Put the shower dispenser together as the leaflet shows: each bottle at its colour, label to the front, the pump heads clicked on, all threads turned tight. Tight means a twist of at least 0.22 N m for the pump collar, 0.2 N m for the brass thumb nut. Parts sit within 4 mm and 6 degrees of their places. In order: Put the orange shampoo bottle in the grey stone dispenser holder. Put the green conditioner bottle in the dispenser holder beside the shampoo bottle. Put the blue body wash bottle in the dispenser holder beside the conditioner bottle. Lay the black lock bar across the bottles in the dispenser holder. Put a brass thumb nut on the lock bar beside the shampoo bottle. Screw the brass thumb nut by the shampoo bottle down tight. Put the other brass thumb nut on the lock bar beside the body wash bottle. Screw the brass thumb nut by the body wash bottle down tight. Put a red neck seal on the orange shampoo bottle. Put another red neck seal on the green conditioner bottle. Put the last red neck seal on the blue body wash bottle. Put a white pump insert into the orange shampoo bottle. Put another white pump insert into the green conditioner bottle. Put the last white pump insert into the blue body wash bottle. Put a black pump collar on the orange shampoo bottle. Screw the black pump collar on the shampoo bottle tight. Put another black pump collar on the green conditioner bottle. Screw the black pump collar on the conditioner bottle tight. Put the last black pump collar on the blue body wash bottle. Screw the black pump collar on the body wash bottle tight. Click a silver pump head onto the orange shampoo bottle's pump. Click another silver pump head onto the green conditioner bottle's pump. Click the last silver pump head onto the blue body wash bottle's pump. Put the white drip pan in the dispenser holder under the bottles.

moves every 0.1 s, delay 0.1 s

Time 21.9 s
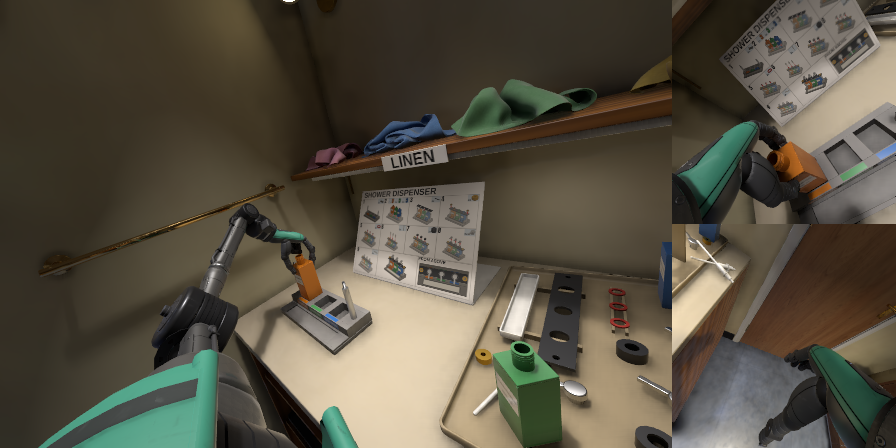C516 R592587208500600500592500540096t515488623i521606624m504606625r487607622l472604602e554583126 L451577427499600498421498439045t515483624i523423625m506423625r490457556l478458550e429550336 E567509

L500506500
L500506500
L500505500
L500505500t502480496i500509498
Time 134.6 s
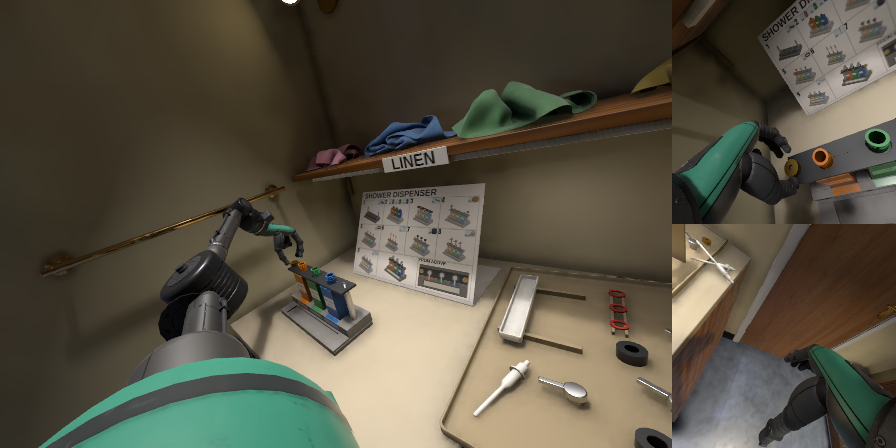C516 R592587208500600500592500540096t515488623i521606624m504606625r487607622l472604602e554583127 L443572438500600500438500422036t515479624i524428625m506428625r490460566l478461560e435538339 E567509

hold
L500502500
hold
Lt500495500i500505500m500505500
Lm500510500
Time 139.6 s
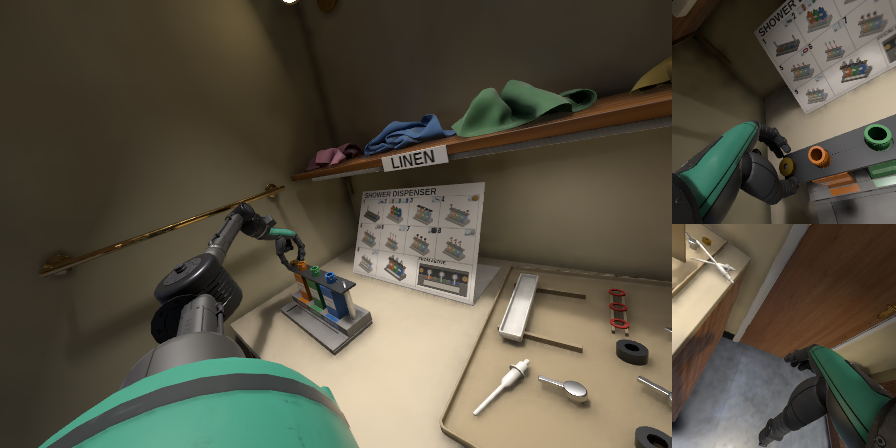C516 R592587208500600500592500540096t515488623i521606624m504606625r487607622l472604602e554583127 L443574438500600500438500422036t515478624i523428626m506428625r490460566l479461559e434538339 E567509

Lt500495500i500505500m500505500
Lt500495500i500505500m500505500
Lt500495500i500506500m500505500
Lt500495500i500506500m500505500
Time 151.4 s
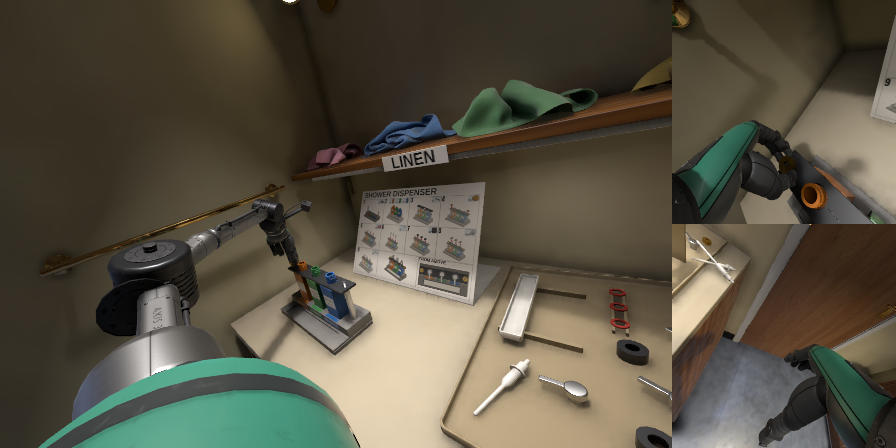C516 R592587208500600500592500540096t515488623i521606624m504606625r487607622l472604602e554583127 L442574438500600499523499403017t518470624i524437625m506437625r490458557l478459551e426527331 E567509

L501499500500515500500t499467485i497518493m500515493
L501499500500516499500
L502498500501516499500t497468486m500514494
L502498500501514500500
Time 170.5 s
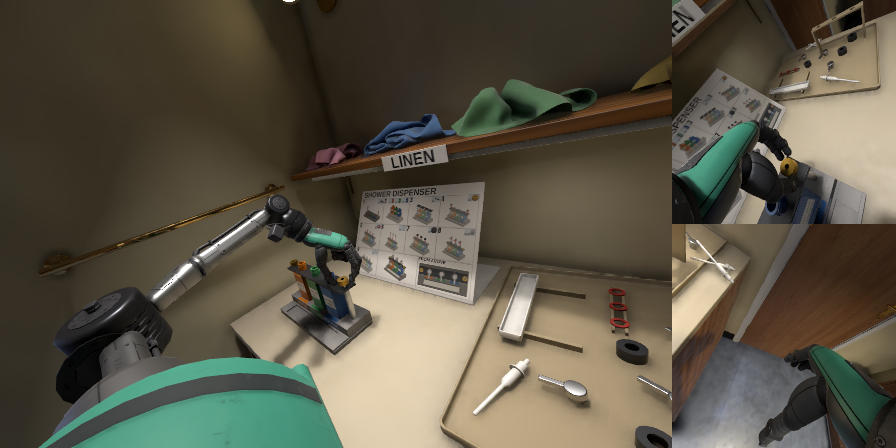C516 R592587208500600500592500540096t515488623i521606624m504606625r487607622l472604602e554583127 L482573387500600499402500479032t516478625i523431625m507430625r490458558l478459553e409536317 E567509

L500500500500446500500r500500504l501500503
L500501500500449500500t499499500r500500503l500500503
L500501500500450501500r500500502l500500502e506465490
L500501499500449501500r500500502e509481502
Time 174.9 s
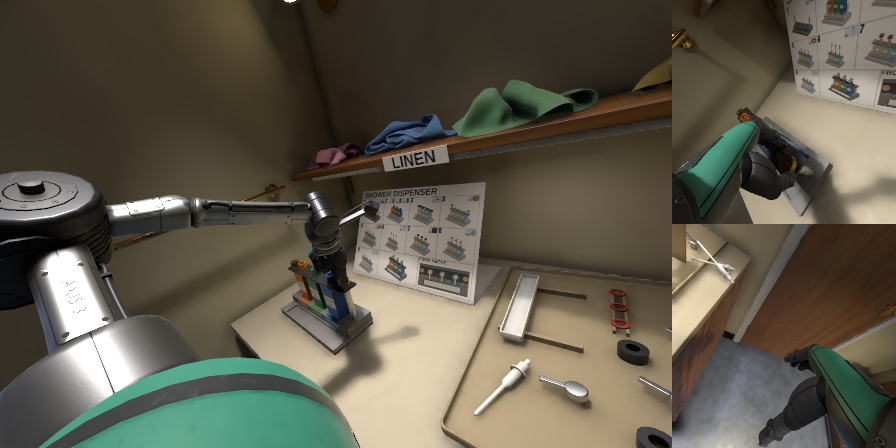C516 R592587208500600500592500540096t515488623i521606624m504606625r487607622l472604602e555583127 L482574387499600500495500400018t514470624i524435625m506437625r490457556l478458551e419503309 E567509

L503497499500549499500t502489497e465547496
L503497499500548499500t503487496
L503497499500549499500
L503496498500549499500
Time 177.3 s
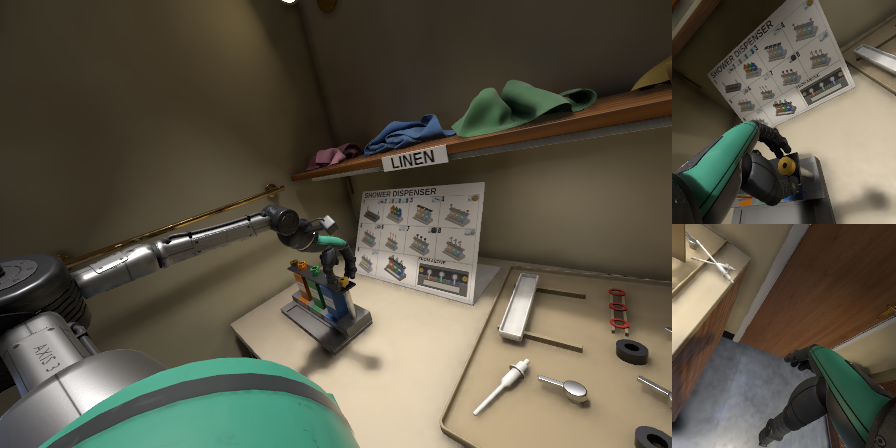C516 R592587208500600500592500540096t515488623i521606624m504606625r487607622l472604602e554583127 L482573387500600500457500410034t515478624i524429625m506429625r490459563l478460557e411511308 E567509

L499501500499445500500r500500502
L499500501499442500500r500500502
L499500501499440501500l501500501
L500500500499440501500
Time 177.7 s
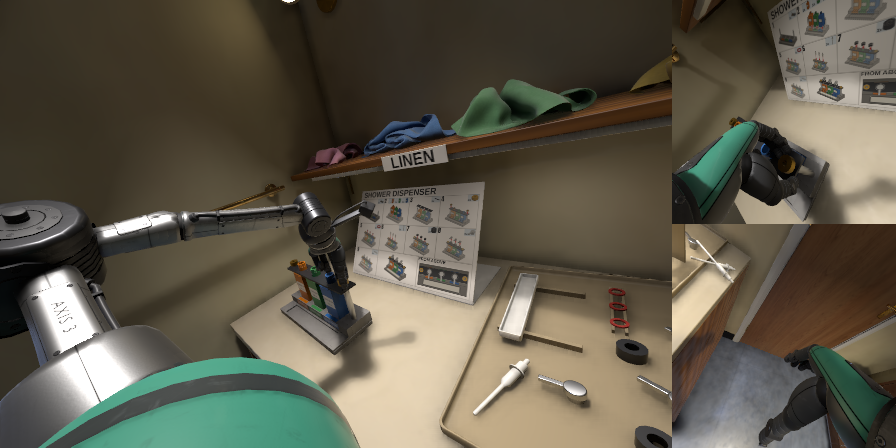C516 R592587208500600500592500540096t515488623i521606624m504606625r487607622l472604602e554583127 L482573387501600500531500405034t515478624i524429625m507429625r490460565l478461558e423504317 E567509

L499501500499439501500
L499501500499439501500
L498501499498439501500e542507529
L498501499497439501500e551491517
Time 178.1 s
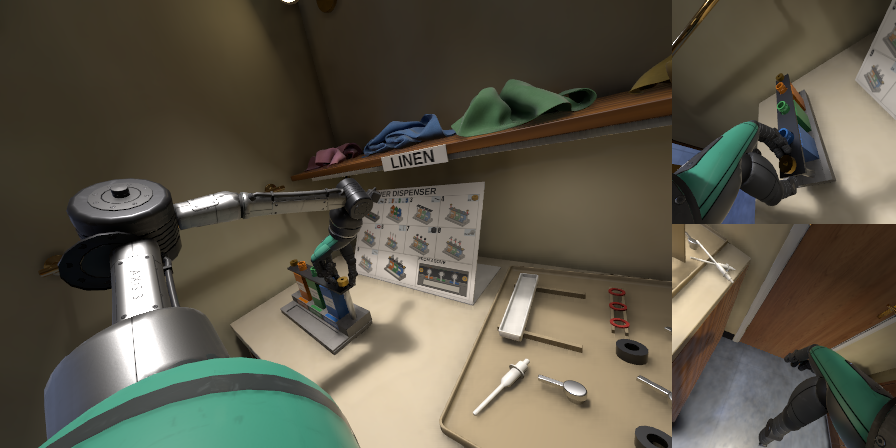C516 R592587208500600500592500540096t515488623i521606624m504606625r487607622l472604602e554583127 L482573387501600501595500469034t515478624i524429625m506429625r490459566l479461559e439507330 E567509

L498500499497439501500i500501500m500501500e558480507
L501500499498440500500t500495501i500505500m500505500e558484504
L502499500499441500500t500491501
L501500500499458500500t500496500i500505500m500505500e520509508
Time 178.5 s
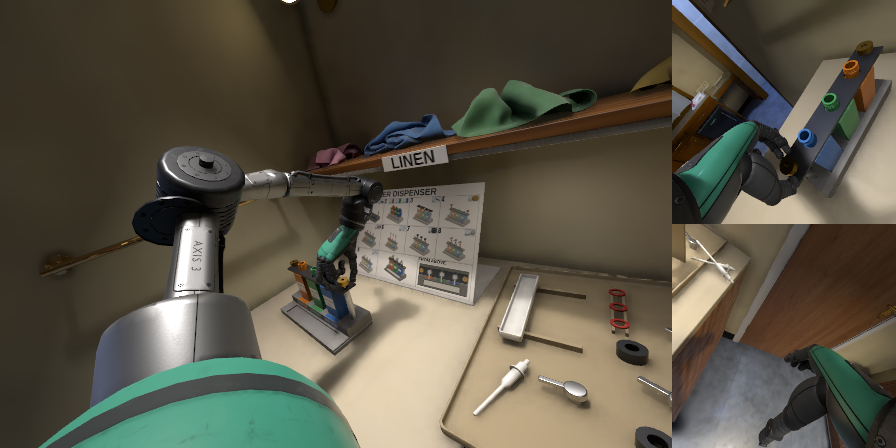C516 R592587208500600500592500540096t515488623i521606624m504606625r487607622l472604602e554583127 L482573387500600501591500541029t515476624i524432625m506432625r490459566l479461559e460502333 E567509

L499502500499482499500t500495500i500505500m500505500
Lt500495498i499502499m500502499
Lt501489497i499504498m500503498r500500497l500500498
L500500500500501500500t501488496i499504498m500503498
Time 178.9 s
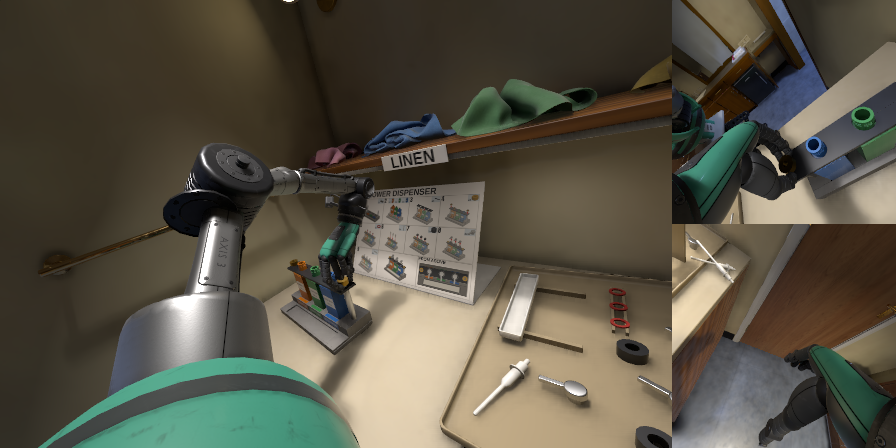C516 R592587208500600500592500540096t515488623i521606624m504606625r487607622l472604602e554583127 L482574387500600500578500563021t515472624i524435625m506436625r490459566l479461559e461504334 E567509

Lt501487497i499505499r500500497l501500497
L499499499t501487497i499506499m499503499r500500497
Lt501491498i499506499m500502499l501499498
Lt501489497m500503499r500500497l500500498
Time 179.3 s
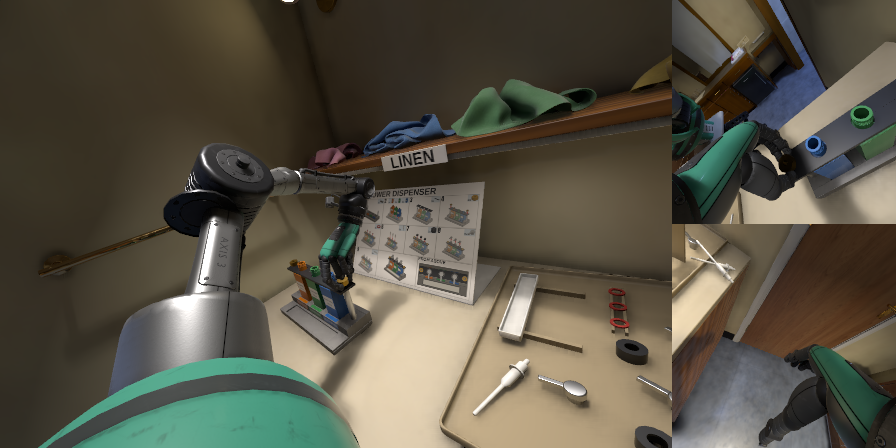C516 R592587208500600500592500540096t515488623i521606624m504606625r487607622l472604602e554583127 L482574387500600500578500562019t515470624i523435625m506437624r490460561l479460555e461504334 E567509

L499500499500507500500t501486496i499507498m500504499l500500498
L499500499500527500500t501485495r500500497l500500498
L499500499500547499500l500499498
L499499499500557499500r500499498l500499498e479479480
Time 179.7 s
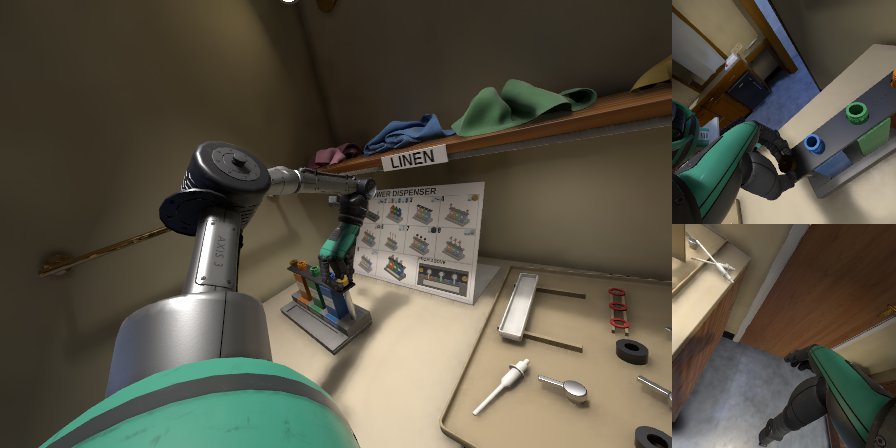C516 R592587208500600500592500540096t515488623i521606624m504606625r487607622l472604602e554583127 L482574387500600500591500542019t515470624i523435625m506438624r490460559l479460553e458501331 E567509

L499499499501559499500r500499498e467486481
L499499499501560500500i499508498l500499499e457493481
L500499500501560500500e448503482
L500499500501559500500t500486496m500504498r499499499
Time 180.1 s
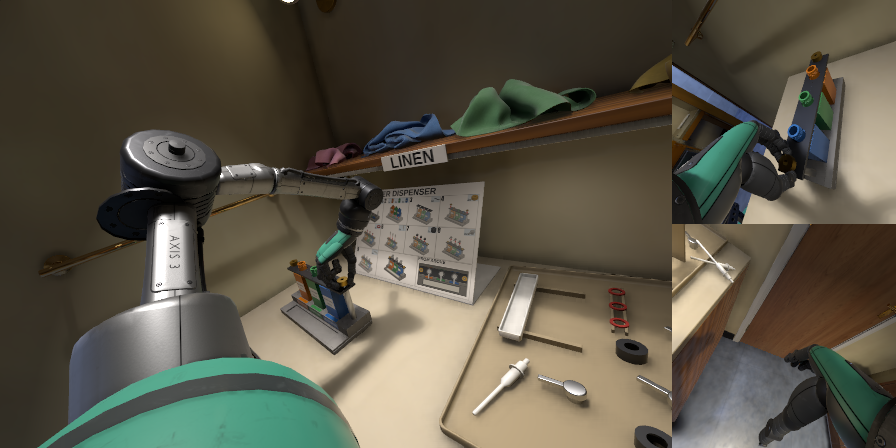C516 R592587208500600500592500540096t515488623i521606624m504606625r487607622l472604602e554583127 L482574387500600500593500463018t515470624i523435625m506438624r490459557l478459551e442497324 E567509

L501499500501559499500
L501499500501559499500
L501499499501558499500
L501498499501556499500
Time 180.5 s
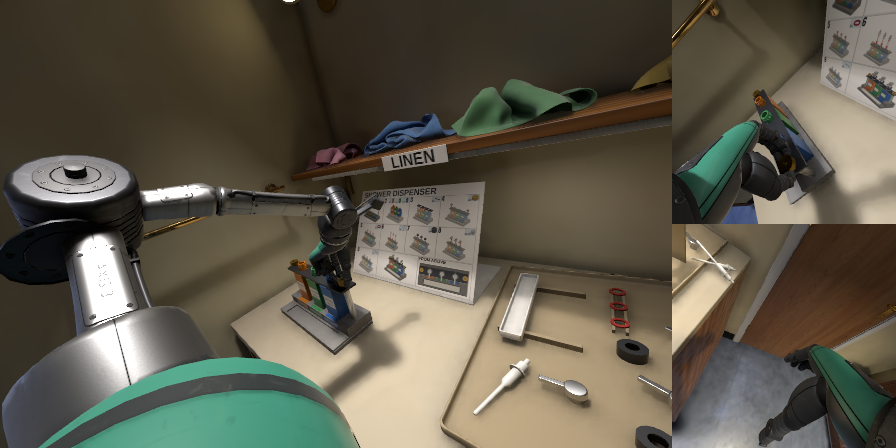C516 R592587208500600500592500540096t515488623i521606624m504606625r487607622l472604602e554583127 L482574387500600500536500407018t514469624i523435625m506437624r490458556l478458551e424499313 E567509

L502498499501554499500
L502497500501551499500e464539491
L502497500501549499500e468549500
L502497500500549499500
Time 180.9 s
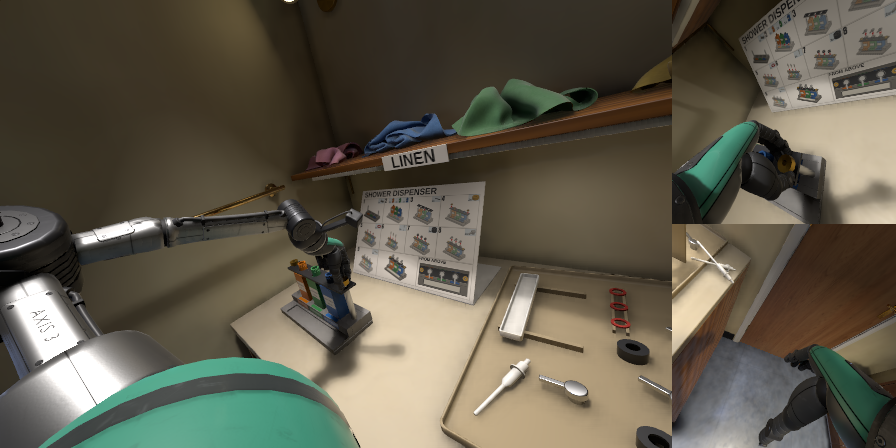C516 R592587208500600500592500540096t515488623i521606624m504606625r487607622l472604602e554583127 L482574387500600500456500410018t513469624i523435625m506436624r490458556l478458551e410514308 E567509

L502496499500549500500t504487496r500499499
L502496499501550500500
L502496499501553499500
L502495499500557499500
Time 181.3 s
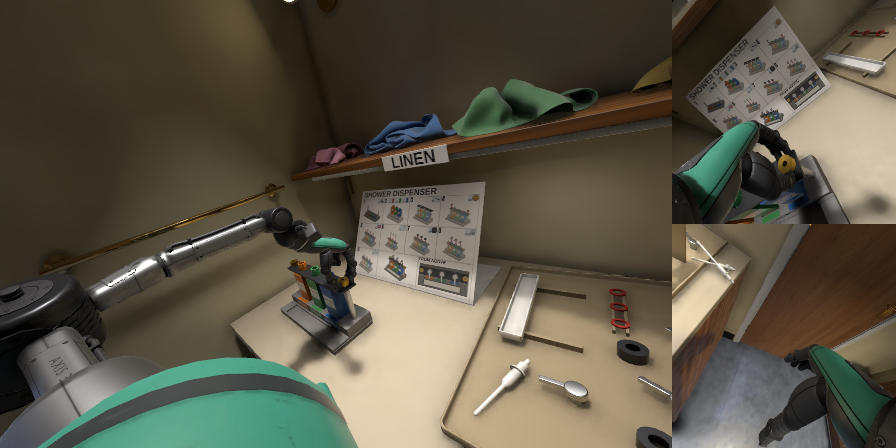C516 R592587208500600500592500540096t515488623i521606624m504606625r487607622l472604602e554583126 L482575387499600501413500451019t514470624i523436625m506437624r490457556l478458551e408530314 E567509

L502495498500559499500
L502496498500560500500
L501496498500560500500
L501495498499555500500t501489497i499505499m500503499
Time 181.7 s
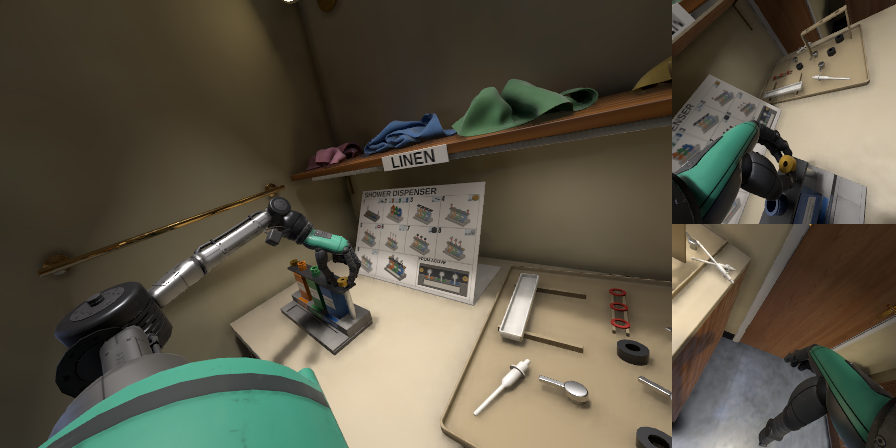C516 R592587208500600500592500540096t515488623i521606624m504606625r487607622l472604602e554583126 L482575387500600501408500539019t515471624i523436625m506438624r490457556l478458551e420538329 E567509

L501495498499538500500t500497500i500501500m500501500
L500495498499514501500t499501500i500499500m500499500
L499495498499481501500t499501500m500498500
L499497498499455501500t499501500i500498500m500497500
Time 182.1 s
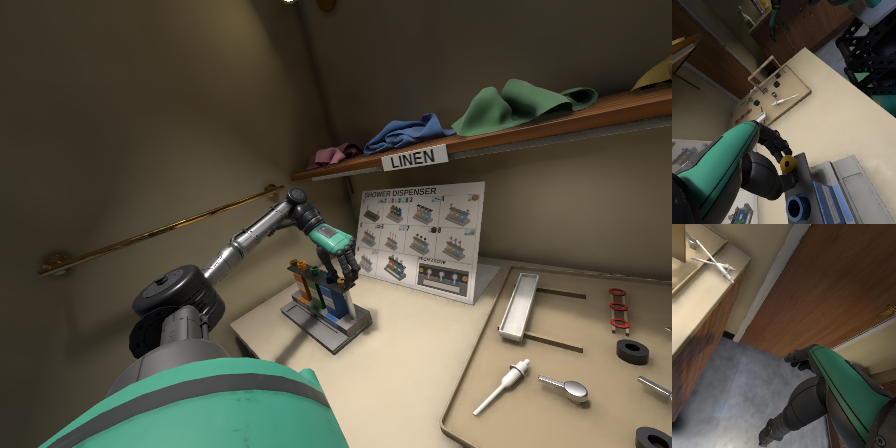C516 R592587208500600500592500540096t515488623i521606624m504606625r487607622l472604602e554583127 L482574387500600500423500564022t516473625i524435626m506437624r490457556l478458551e426539334 E567509

L499498498499442500500t500501499i500497500m500497500e457493464
L499499498499440500500t500504500i500495500m500495501r500501502l500501501
L500500499499439500500t500504500m500495501r500501504l501502503
L500501499499440500500t500503500m500496501r500502507l501502505
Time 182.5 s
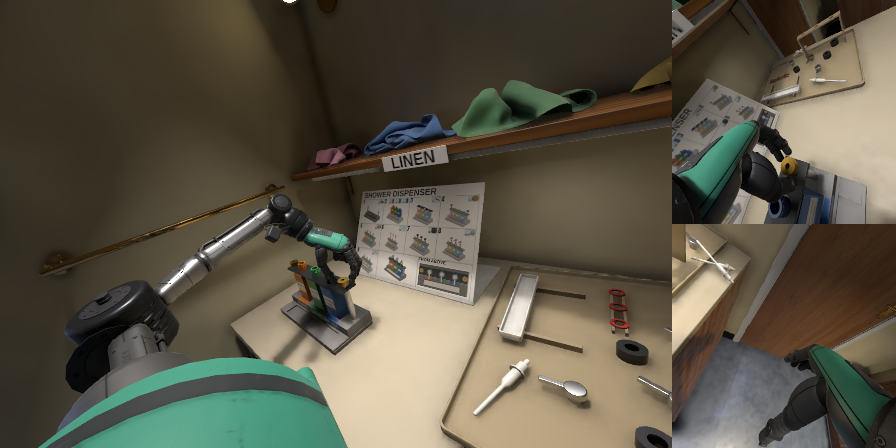C516 R592587208500600500592500540096t515488623i521606624m504606625r487607622l472604602e554583127 L482573387499600500400499492029t515476624i523431625m506433625r490458557l478459552e410534319 E567509

L500500499499444499500t500501500m500497501l500501503
L500500499500447499500m500498500r500500503
L500501499500449500500r500500502l500500502
L500501499500451500500r500500502e515455491
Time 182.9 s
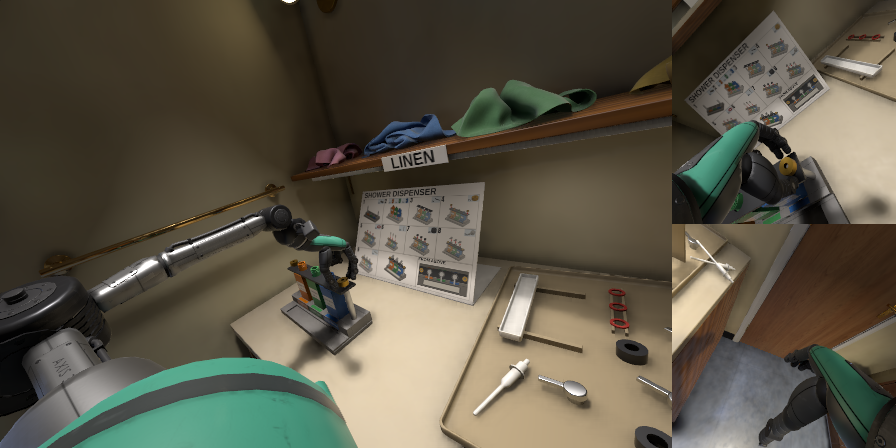C516 R592587208500600500592500540096t515488623i521606624m504606625r487607622l472604602e554583127 L482573387500600500434500425034t515478624i523429625m506429625r490459563l478460555e408518309 E567509

L500501499500451500500r500500502e519467501
L500500500500449500500r500500502l500500502
L500501501499446501500
L500500501499443501500
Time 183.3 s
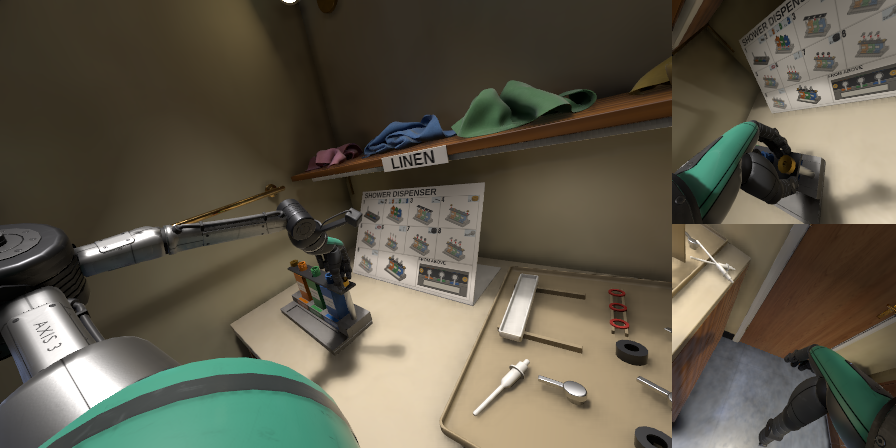C516 R592587208500600500592500540096t515488623i521606624m504606625r487607622l472604602e554583127 L482573387501600500497500400034t515478624i523429625m506429625r490460565l478461558e417506312 E567509

L499500500499441501500l501500501
L499500500499440501500
L498501500499439501500m500498501
L499501500499439501500e539514534
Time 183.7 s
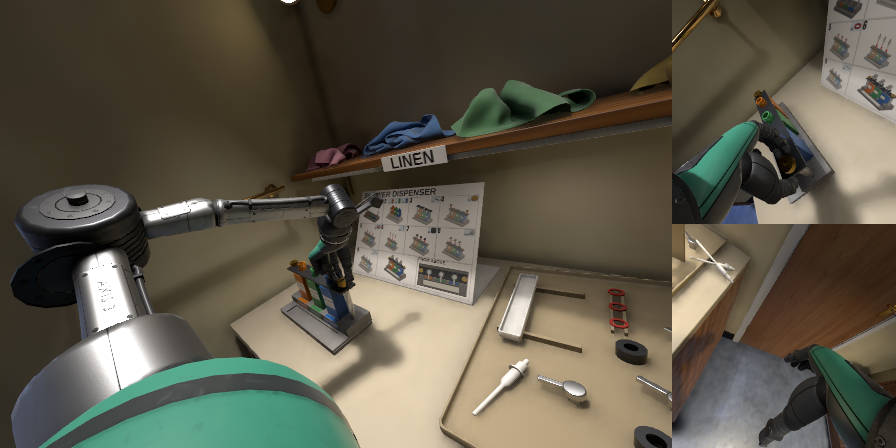C516 R592587208500600500592500540096t515488623i521606624m504606625r487607622l472604602e554583127 L482573388501600500571500429034t515478624i523429625m506429625r490460566l479461559e432506326 E567509

L498501499498439501500e545500524
L498502499497439501500e554485513
L499500499498439500500t500497500i500503500m500503500e559478505
L501500499499440500500t500494500i500505500m500506500e554489505
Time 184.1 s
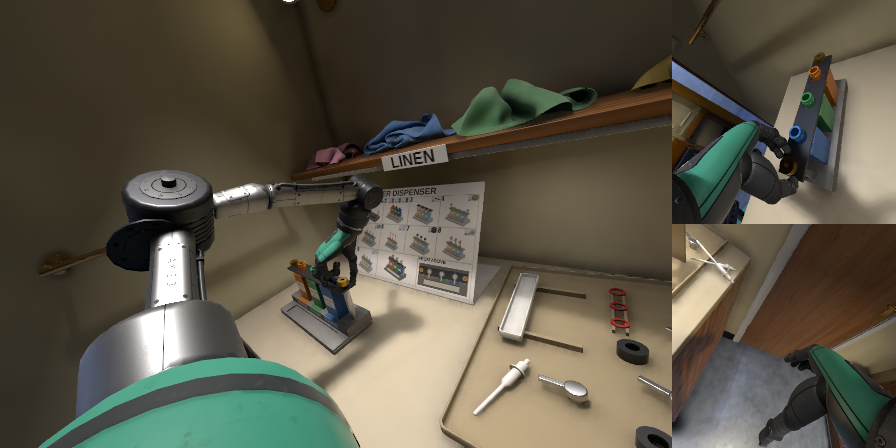C516 R592587208500600500592500540096t515488623i521606624m504606625r487607622l472604602e554583127 L482574387500600500600500507034t515478624i523429625m506428626r490460566l479461559e452503332 E567509

L502499500499445500500i500505500e539501507
L501501500499465500500t500495500i500505500m500506500e522504505
L499501501499488499500t501498499i500501499m500501499
L499501500t501493498i500503499m500502498r500500499l500500499e504498499
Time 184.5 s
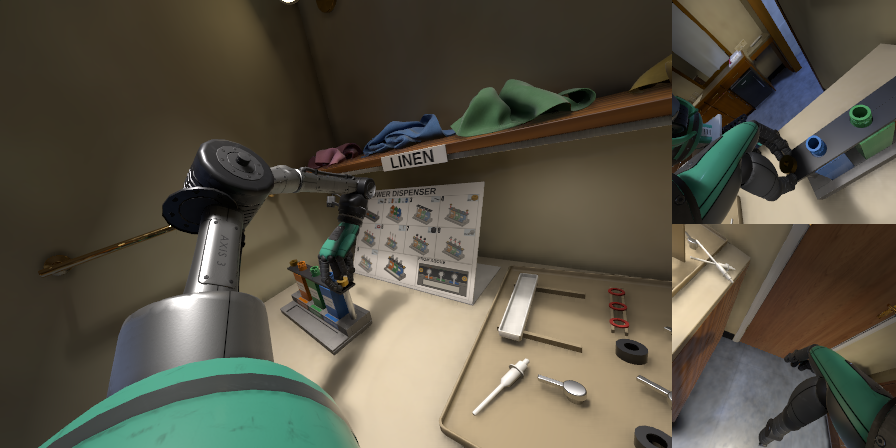C516 R592587208500600500592500540096t515488623i521606624m504606625r487607622l472604602e554583127 L482574387499600500577500563023t514473625i524435626m506435626r490460566l479461559e463503333 E567509

Li500502499r500500497l500500498
Lt501492499i500503500m500502500l500500497
Lm500502500r500500497
Lt501493499r500499498l500499498
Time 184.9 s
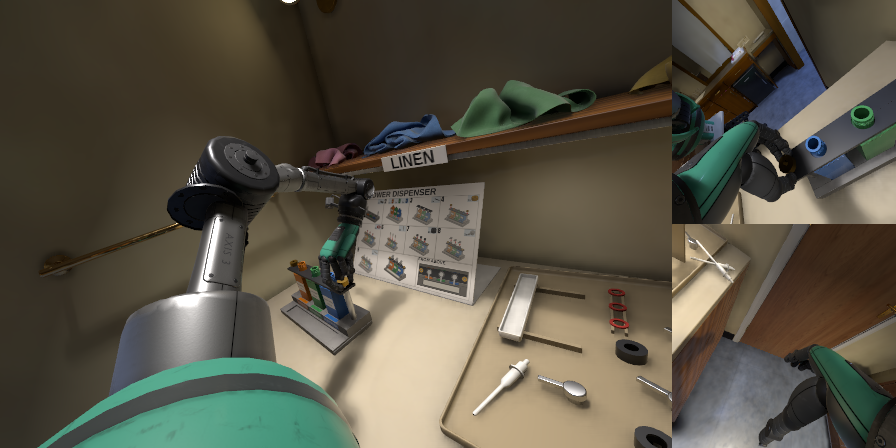C516 R592587208500600500592500540096t515488623i521606624m504606625r487607622l472604602e554583127 L482574387500600500578500562021t514472624i524435625m506436624r490460563l479461557e464502333 E567509

L499500499500513500500i499503499r500499498
L499501499501534500500t501491498m500502499r500499498
L499501499501551500500t501488497i499505499m500504499l500500499
L499501499500558500500t500488497i500506499m500504499r500500498l500500498e470485483
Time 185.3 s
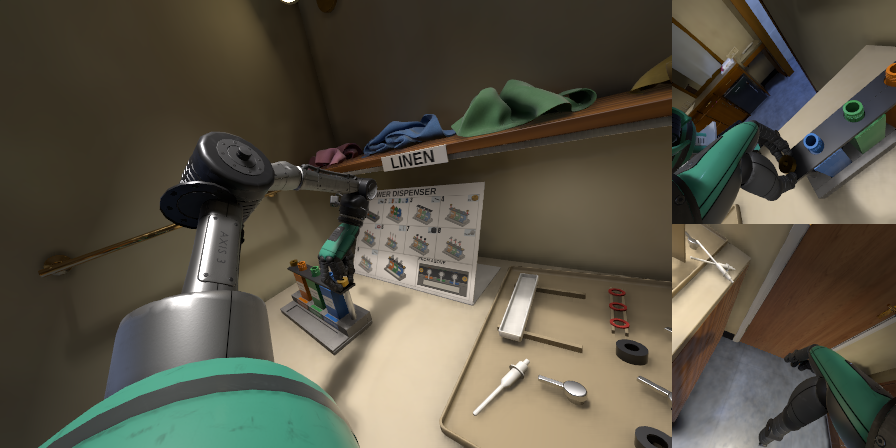C516 R592587208500600500592500540096t515488623i521606624m504606625r487607622l472604602e554583127 L482574387500600501596500528020t516471624i523436625m506437624r490459561l478460555e460498330 E567509

L499500500500560500500t499487496e455495486
L499500500500560499500t499486496i499507498m500504499r500499498e445504486
L500500500501559499500t499484496i499507498m500505499l501499499e444507483
L501500500501559499500t499483495i499508497m500506498r500499498l500499498
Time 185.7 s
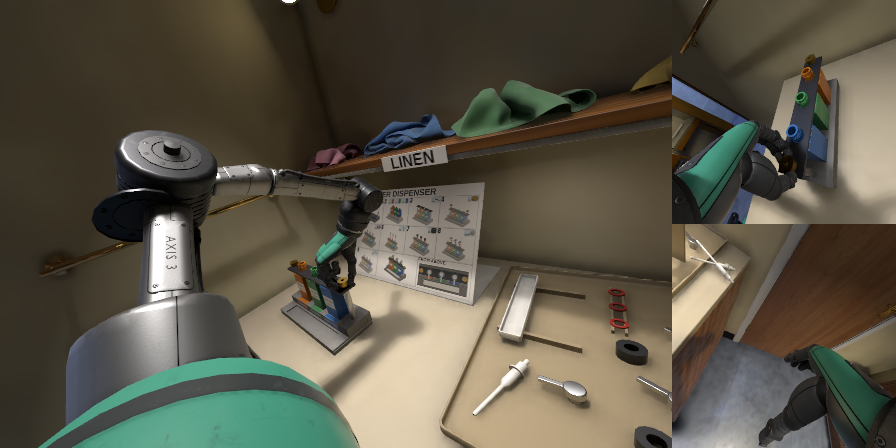C516 R592587208500600500592500540096t515488623i521606624m504606625r487607622l472604602e554583127 L482574387500600499590500457019t516471624i524437625m506438624r490458559l478460553e441498323 E567509

L501500500501559499500
L501500500501559499500t500486496i499507498m499505498r500499498
L501499499501558499500t500487496
L501499499501556499500l500500499
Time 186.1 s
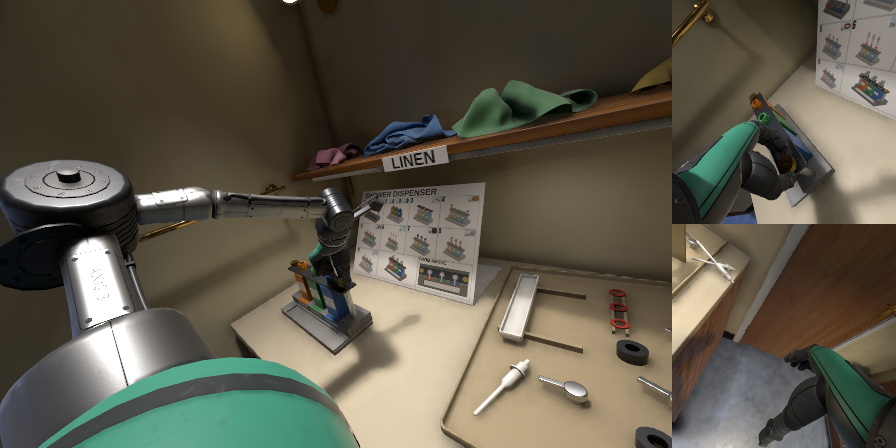C516 R592587208500600500592500540096t515488623i521606624m504606625r487607622l472604602e554583127 L482574387500600499520499402018t514470624i524436625m506437625r490457556l478459552e423500312 E567509

L501499499501553499500e465526482
L501498500501550499500t501488497e465543493
L502498500501548499500
L502497500501548499500e480549507
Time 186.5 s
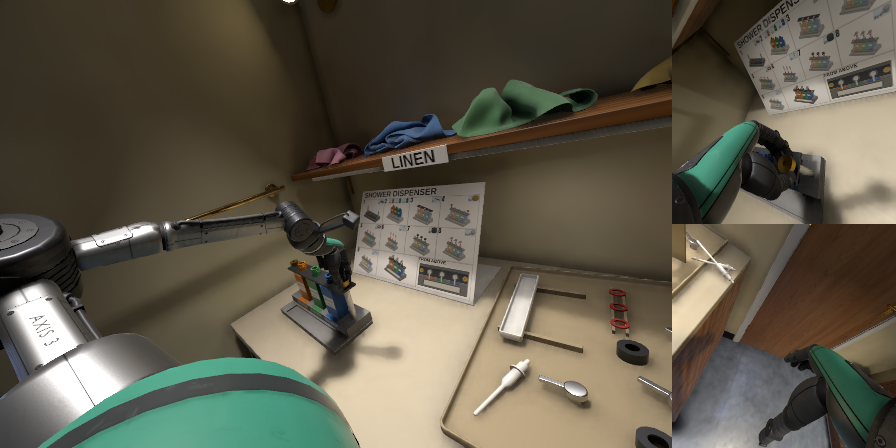C516 R592587208500600500592500540096t515488623i521606624m504606625r487607622l472604602e554583127 L482574387500600500459500409018t514470624i524436625m506437625r490457556l478459551e409515308 E567509

L501497499500549500500
L501497499500551500500
L501497499501555500500t501488497i499506499
L501496499501558499500i499505499m501504498
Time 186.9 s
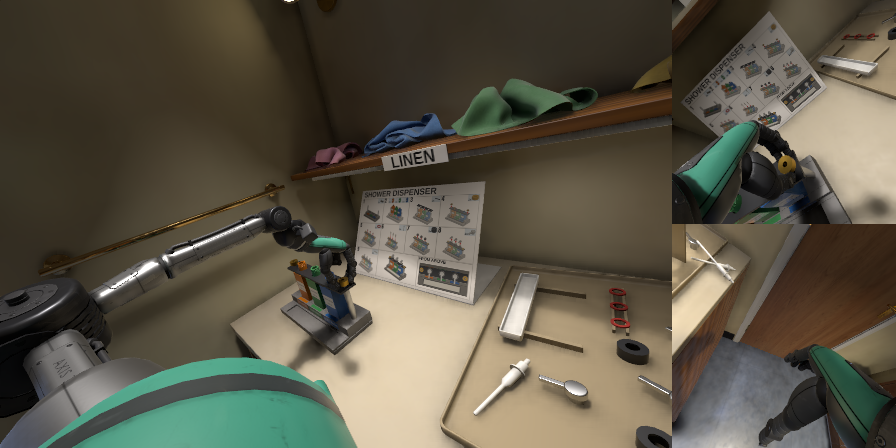C516 R592586208500600500592500540096t515488623i521606624m504606625r487607622l472604602e554583126 L482575387500600500410500456018t513471624i524437625m505438625r490457556l478459551e408532315 E567509

L501496499500560499500t501489497
L501497499500560500500t501490498i500504499m500503499
L500497499500559500500t501491498m500502499
L500497499500550500500t500495499i500502500
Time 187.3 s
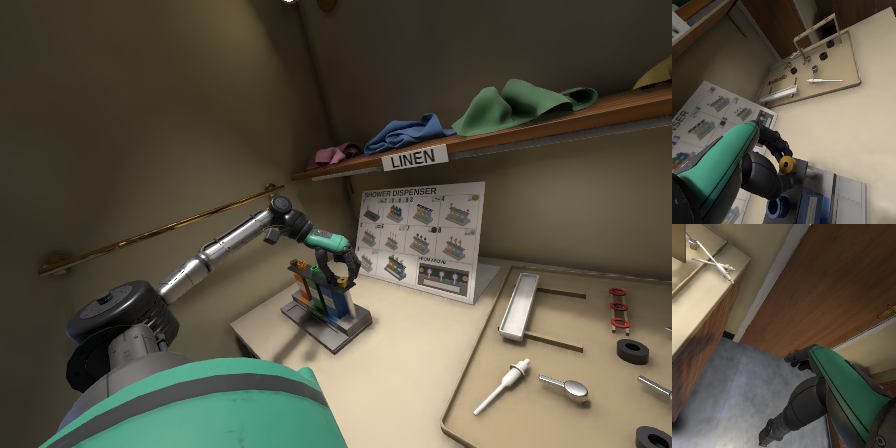C516 R592586208500600500592500540096t515488623i521606624m504606625r487607622l472604602e554583126 L482575387501600501407500536019t515472625i524437626m506438625r490457556l478459551e422538330 E567509

L499498500500531501500t499499500i499500500m501500500
L499498500500504501500t499501500i499499500m500499500
L498499500499472502500i499499499m500498500
L498499499499450501500t499502499i500498499m500497500
